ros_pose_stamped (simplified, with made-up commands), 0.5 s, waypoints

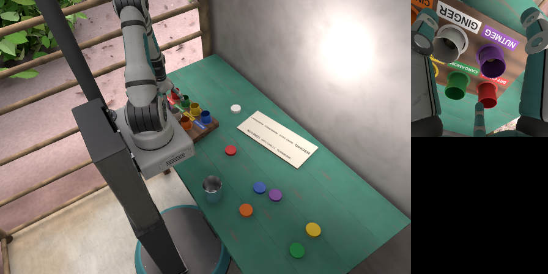R 257 413 120, 0 0 -100, 33 94 0, 158, tips 0 -90 147, 86 -28 147, 53 72 147, -52 72 147, -86 -28 146. Base. Camera -66 -694 1123, 28 59 -76, 86 -51 -9
pose: {position: {x: 0.2572, y: 0.4125, z: 0.1205}, orientation: {x: -0.167, y: -0.986, z: 0.001, w: 0.001}}
gripper: {position: 0.1581}
thumb: {thumb_x: 0.0000, thumb_y: -0.0898, thumb_z: 0.1467}
index: {index_x: 0.0855, index_y: -0.0280, index_z: 0.1465}
middle: {middle_x: 0.0526, middle_y: 0.0723, middle_z: 0.1470}
ring: {ring_x: -0.0524, ring_y: 0.0721, ring_z: 0.1465}
little: {little_x: -0.0865, little_y: -0.0281, little_z: 0.1460}
base: {forward: 0.0000, left: 0.0000, turn_left: 0.000}

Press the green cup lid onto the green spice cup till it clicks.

pose: {position: {x: 0.2678, y: 0.3759, z: 0.1208}, orientation: {x: -0.167, y: -0.986, z: 0.001, w: 0.000}}
gripper: {position: 0.1403}
thumb: {thumb_x: 0.0000, thumb_y: -0.0756, thumb_z: 0.1469}
index: {index_x: 0.0747, index_y: -0.0243, index_z: 0.1467}
middle: {middle_x: 0.0461, middle_y: 0.0636, middle_z: 0.1470}
ring: {ring_x: -0.0452, ring_y: 0.0625, ring_z: 0.1468}
little: {little_x: -0.0743, little_y: -0.0242, little_z: 0.1468}
base: {forward: 0.0000, left: -0.0001, turn_left: 0.000}
